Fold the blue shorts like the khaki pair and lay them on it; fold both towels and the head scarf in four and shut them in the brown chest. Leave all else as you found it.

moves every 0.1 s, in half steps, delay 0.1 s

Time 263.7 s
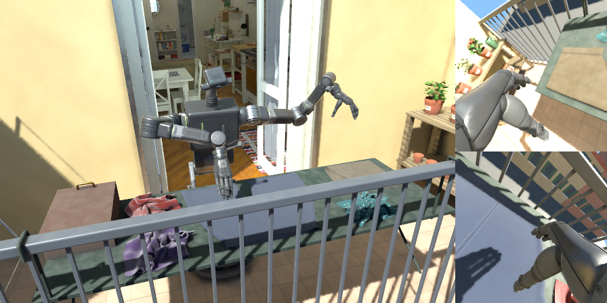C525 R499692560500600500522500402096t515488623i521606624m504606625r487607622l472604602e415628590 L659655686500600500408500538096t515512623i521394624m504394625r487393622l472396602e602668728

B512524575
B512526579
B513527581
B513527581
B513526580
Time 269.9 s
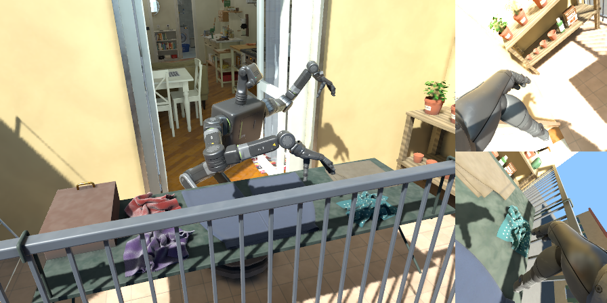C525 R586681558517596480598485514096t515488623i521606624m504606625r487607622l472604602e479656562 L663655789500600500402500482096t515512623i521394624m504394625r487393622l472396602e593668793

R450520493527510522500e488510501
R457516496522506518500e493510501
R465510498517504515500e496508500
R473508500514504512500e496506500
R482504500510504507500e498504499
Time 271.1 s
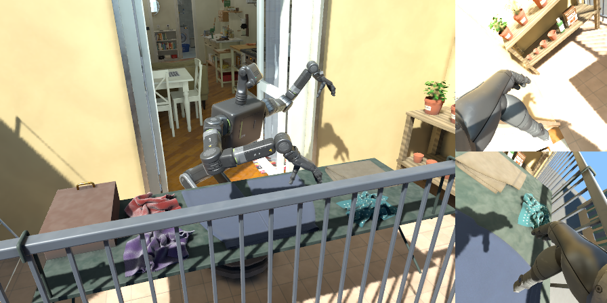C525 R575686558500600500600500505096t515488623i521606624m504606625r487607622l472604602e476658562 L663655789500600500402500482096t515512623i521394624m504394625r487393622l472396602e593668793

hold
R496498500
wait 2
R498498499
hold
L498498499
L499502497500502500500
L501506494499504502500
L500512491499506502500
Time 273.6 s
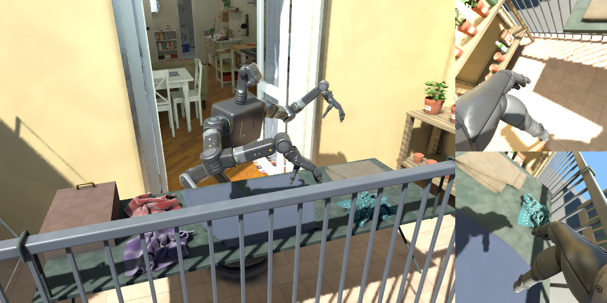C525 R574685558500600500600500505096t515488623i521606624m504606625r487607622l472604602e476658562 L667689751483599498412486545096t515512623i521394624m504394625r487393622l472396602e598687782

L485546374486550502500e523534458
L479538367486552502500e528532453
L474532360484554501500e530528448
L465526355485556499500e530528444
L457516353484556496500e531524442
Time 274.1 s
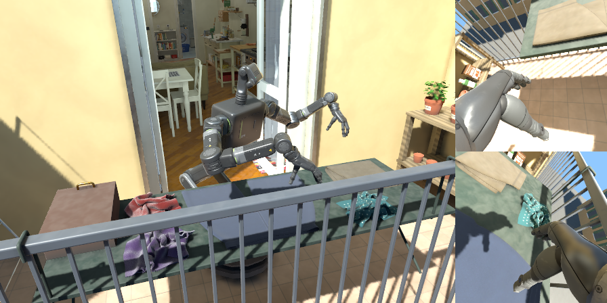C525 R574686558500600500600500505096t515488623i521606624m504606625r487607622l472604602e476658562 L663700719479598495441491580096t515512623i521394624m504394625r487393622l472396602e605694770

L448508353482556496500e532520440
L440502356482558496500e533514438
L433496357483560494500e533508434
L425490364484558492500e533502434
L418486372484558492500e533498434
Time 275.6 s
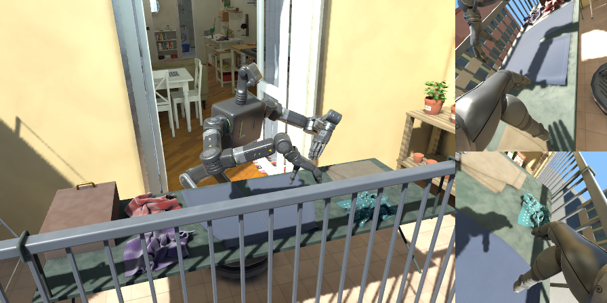C525 R574685558500600500600500505096t515488623i521606624m504606625r487607622l472604602e476658562 L606695640489599492571513569096t515512623i521394624m504394625r487393622l472396602e628684726

L435498483500536491500e515462461
L439500488502534492500e513460464
L447502494502530492500e512462468
L453506499501526494500e509466473
L462506501503522495500e507468477
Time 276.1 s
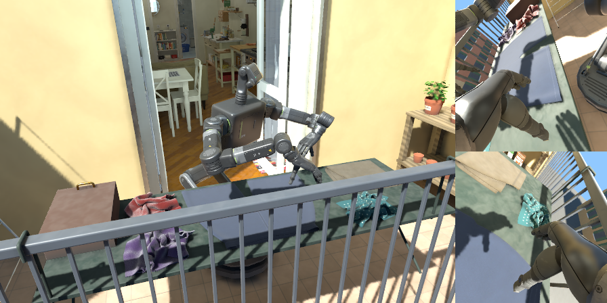C525 R574686558500600500600500505096t515488623i521606624m504606625r487607622l472604602e476658562 L591695637494600496589507545096t515512623i521394624m504394625r487393622l472396602e631675717

L467504504503520495500e504470478
L472504506503518495500e504474479
L477504506503516495500e504478484
L482504504502512496500e503480486
L487502504502508496500e501484489
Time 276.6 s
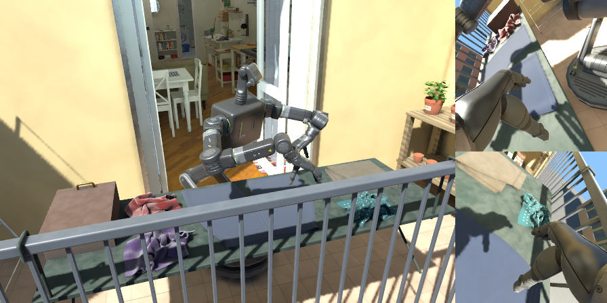C525 R574686558500600500600500505096t515488623i521606624m504606625r487607622l472604602e476658562 L584697638499600499595502530096t515512623i521394624m504394625r487393622l472396602e632668712

L491502504501506498500e501488494
L494502504501504498500e501492494
hold
hold
hold
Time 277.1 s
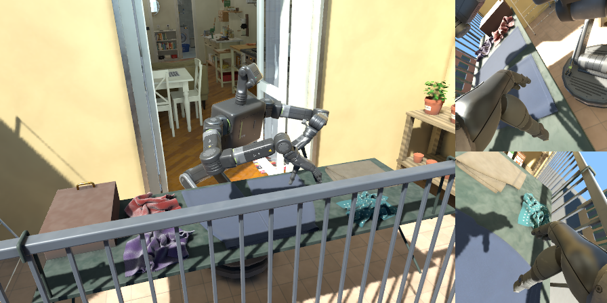C525 R574686558500600500600500505096t515488623i521606624m504606625r487607622l472604602e476658562 L583698638500600500597500526096t515512623i521394624m504394625r487393622l472396602e632666711

hold
hold
L500498504
hold
L500498504
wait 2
R500498500 Lm500501500r500501500
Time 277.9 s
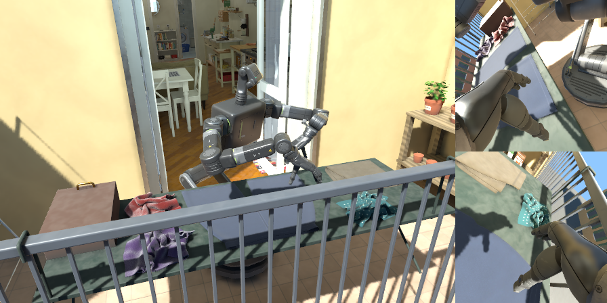C525 R574686558500600500600500505096t515488623i521606624m504606625r487607622l472604602e476658562 L583698638500600500596500526096t515512623i521394624m504394625r487393622l472396602e632666712

R500500491t500506501i500494501m500494500r500494500l500496502 Lt500494501i500506501m500506500r500506500l500504502
R500502482500498500500t500511501i500489501m500488500r500488500l500491504 L497498501t500489501i500511501m500512500r500512500l500509504
R501506467500496500500t500511501i500488501m500488500r500488500 L494500499500502500500t500489501i500512501m500512500r500512500
R502510456500494500500t500512500i500488500m500488500r500488500 L492502498t500487500i500512500m500512500r500512500
R502514452500494500500t500512500i500488500m500488500r500488500l501495503 L493504496t500488500i500511500m500512500r500512500l501505503
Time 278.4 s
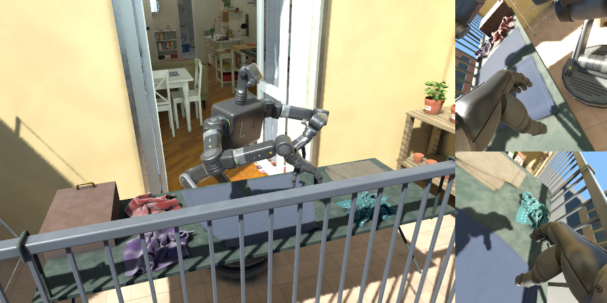C525 R575687551500600500600500508078t515500624i521592626m504593625r488593622l472596606e477659562 L582698638500600500597500525077t515500624i521408626m504407625r488407622l472404606e632667711

R502518452500494500500t500512500i500489500m500488500r500488500l501490503 L493504496500502500500t500488500i500511500m500512500r500512500l501510503
R501520453498494499500t500512500i500490500m500488500r500489500l501487503 L492506498t500493500i500506500m500508500r500507500l501511503
R500522455498494499500t500509500i500497500m500498500r500495500 L494510499t500490500i500504500m500501500r500505500l500509501
R500524455498492499500t499500500i500499500m500499500r500499500l500498500 L494512499500502500500t500499500m500502500r500502500l500502500
R501528458500492500500t500499500i500499500m500499500r500498500l500497500 L495512497t500497500i500504500m500504500r500504500l500504500
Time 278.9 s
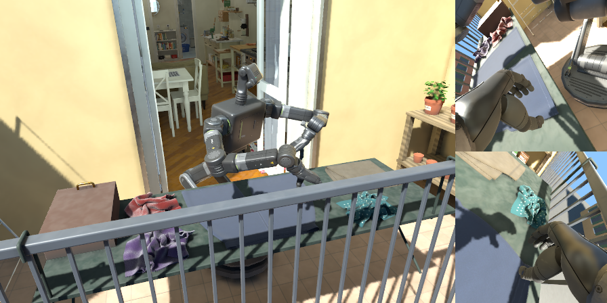C525 R575693539500600500599500513051t515515624i521580626m504582625r488580622l473583609e482661563 L580701637500600500597500524052t515485624i521419626m504417625r488419622l473416609e632668710

R502532461499492502500t501511498i500492499m500494499 L495514497t500492499i500506499
R500534464499494502500t500501500i500498500m500498500l500499500 L494518499500502500500t501477496i500513499m500507499
R500536469500492500500t500508500i500496500m500497500l500499500 L494520499t500499500i500501500m500501500
R501540471498492499500t500496501i500502501m500500501 L494522499t500506501
R501544476498494499500i500501500 L496528500
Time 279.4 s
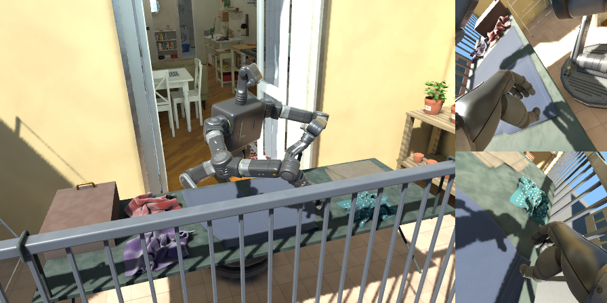C525 R575702530500600500598500520042t515520624i521576626m504577625r488578622l473581609e489664564 L579706636500600500597500523039t515478624i521425625m504423625r488422622l473419609e631671708

R499546479t500496500m500501500 L497532501
R499548484500498500500 L497536501t500502500
R499546488 L497536501
R501540494500498500500 L497534501
R499528497 L499526502500502500500
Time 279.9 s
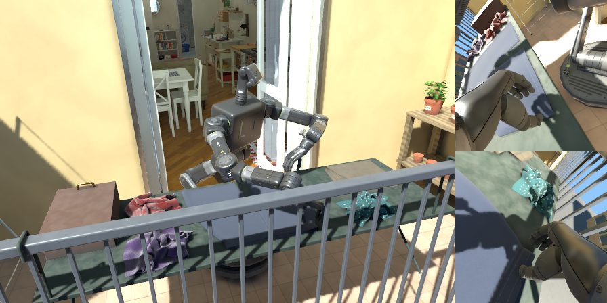C525 R575714526500600500598500522047t515516624i521577625m504578625r488578622l473580609e493668566 L578715636500600500597500523046t515484624i521423625m504422625r488422622l473419609e630675709

R500512500 L499512502
R499504502
L499498502
hold
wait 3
R500494504
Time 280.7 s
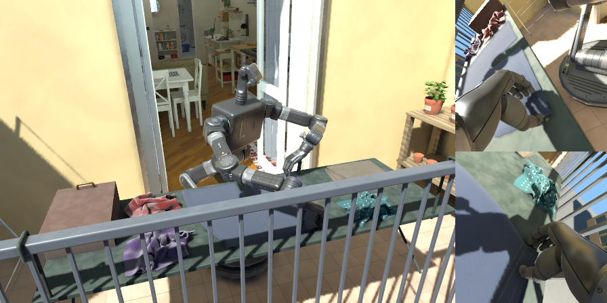C525 R576716525500600500597500522047t515516624i521577625m504578625r488578622l473580609e494669566 L578716636500600501598500522046t515484624i521423625m504422625r488422622l473419609e629676709

hold
R500494504
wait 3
R499500502 L499500502
R498502504 L499502502
R498504504 L499504502
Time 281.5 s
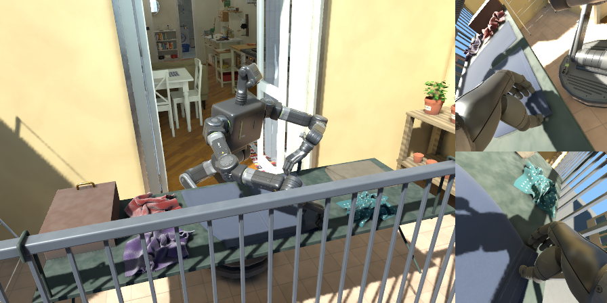C525 R576716526500600500597500522047t515516624i521577625m504578625r488578622l473580609e493669566 L578717636500600500598500522046t515484624i521423625m504422625r488422622l473419609e629676709

R499504502 L499506502
R499504502 L499506502
R501504503 L501506503
R498502504 L501504503
R499502502 L499504502
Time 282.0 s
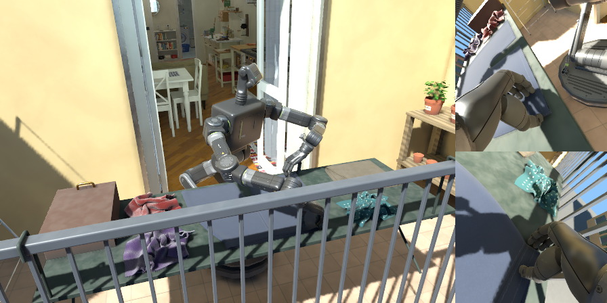C525 R576718526500600500598500522047t515516624i521577625m504578625r488578622l473580609e493670566 L578718636500600501598500522046t515484624i521423625m504422625r488422622l473419609e629677709

R499504502 L499504502
R501504503 L499506502
R498504504 L499506502
R498504504 L499506502
R499506502
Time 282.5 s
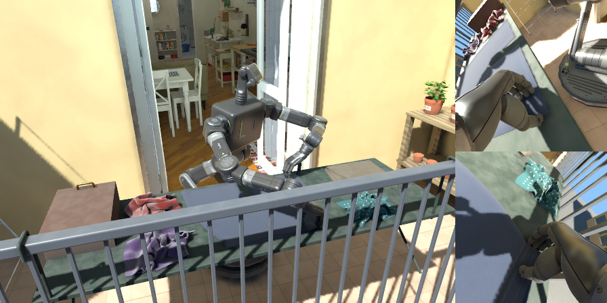C525 R576719526500600500597500522047t515516624i521577625m504578625r488578622l473580609e494671567 L578720636500600500598500522046t515484624i521423625m504423625r488422622l473419609e629678709

R499506502 L501506503i500499500
R499506502
hold
hold
Rt500505500i500495500m500495500r500495500l500496500 Lt500495500i500504500m500504500r500505500l500504500
hold
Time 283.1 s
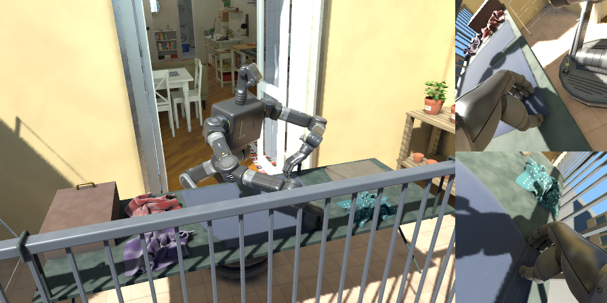C525 R576720526500600500598500522047t515515624i521577625m504578625r488578622l473580609e494671567 L578720636499600500598501522046t515484624i521423625m504423625r488422622l473419609e629678710

Ri500495500m500495500r500495500l500496500 L499504502t500495500i500504500r500505500l500504500
Rt500505500i500495500m500495500r500495500l500496500 L501504503t500496500i500504500m500504500r500505500l500504500
R499504502i500495500m500495500r500495500l500496500 Lt500496500i500504501m500504501r500505500l500504500
Rt500505500i500495500m500495500r500495500l500496500 Lt500496500r500505500l500504500
Rt500505500i500495500m500495500r500495500l500495500 Lt500496500i500505500m500504500r500505500l500505500
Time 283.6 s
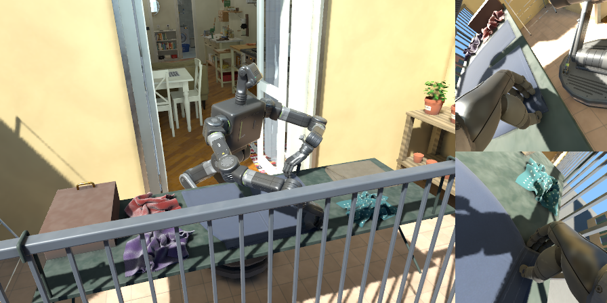C525 R576720526499600500598501522037t515518624i521569626m504570625r488570622l473573609e494671567 L578720636499600500598501522034t515477625i521428626m504427625r488430622l473426609e629678709

Rt500506500i500494500m500495500r500495500l500495500 Lt500496500i500507500m500505500r500505500l500505500
Ri500494500m500495500r500495500l500495500 Lt500495500i500507500m500505500r500505500l500505500
Rt500506500i500494500m500494500r500495500l500495500 Lt500495500i500506500m500505500r500505500l500505500
Rt500507500i500494500m500494500r500495500l500495500 Lt500495500i500507500m500505500r500505500l500505500
R499504502i500494500m500494500r500494500l500495500 L501504503t500495500i500507500m500505500r500505500l500505500
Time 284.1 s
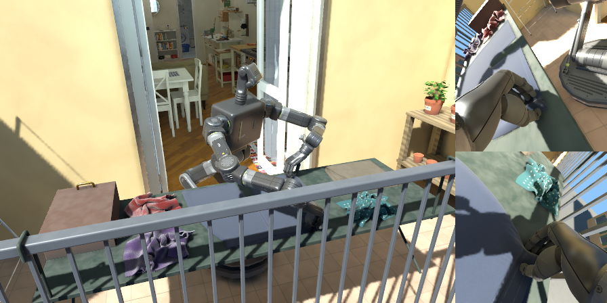C525 R576719526500600500598500522026t515521625i521562626m504562626r488562622l472566609e494671567 L578719636499600500598501522022t515471625i521435626m504433625r488438622l473434609e629678709

Rt500507500i500493500m500494500r500494500l500494500 Lt500495500i500507500m500505500r500505500l500505500
Rt500508499i500493499m500494499r500494500l500495500 Lt500495500i500508499m500505500r500505500l500505500
Rt500508499i500493499m500494499r500494500l500494500 L503506504t500495500i500508499m500505500r500505500l500505500
Rt500508499i500493499m500494499r500494500l500494500 Lt500494500i500508499m500505500r500505500l500505500
Rm500495500r500494500l500494500 Lt500493500i500503500m500505500r500506500l500505500
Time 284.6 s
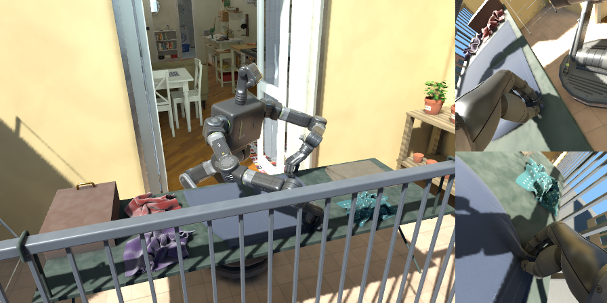C525 R576719526500600500598500522010t516529624i521553626m504554625r488553622l472558609e494671567 L578719635499600500598500522009t515466625i521443626m504441625r488445622l472441609e629678709

Rt499506500i500494499m500495500r500494500l500494500 L502504505t500492499i500501499m500505500r500506500l500506500
Rt499501500m500495500l500494500 Lt500496499m500506500r500506500l500506500
Rt500515496i499491497m500497498 Lm500504499l500506500
Rt502530489i498485493m501493496 Lt503483494i500510497m500504497r500500499l501502500
Rt504540482i497480490m501490494 Lt504469487i499516494m501507495
